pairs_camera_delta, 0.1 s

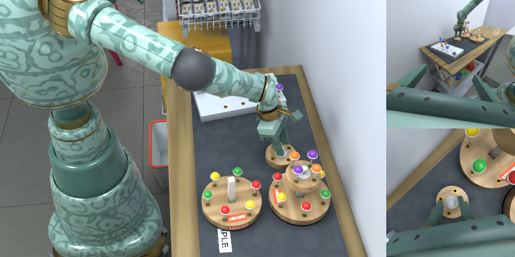R 254 50 1347, 36 74 58, -44 68 -59, 36. L -222 -401 1612, 73 66 -19, -68 68 -28, 110. Base. Camera 1095, -6 -68 -73

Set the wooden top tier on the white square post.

R: position x=+0 y=+7 z=+6 rotation rx=+0.0 ry=+0.1 rz=+0.0 | L: position x=+0 y=+0 z=+0 | base forward=+0 left=+0 turn_left=+0.0
